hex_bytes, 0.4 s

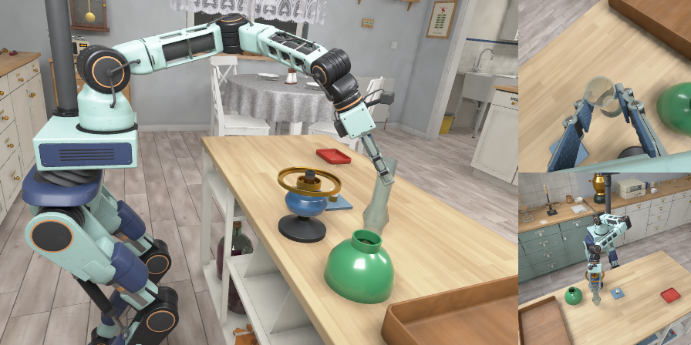R 327 296 785, 58 81 -9, -17 1 -99, 40. Base. Camera 475, 3 38 92, 100 -9 0

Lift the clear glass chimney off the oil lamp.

7A88048707F87F57FBC6A800800800
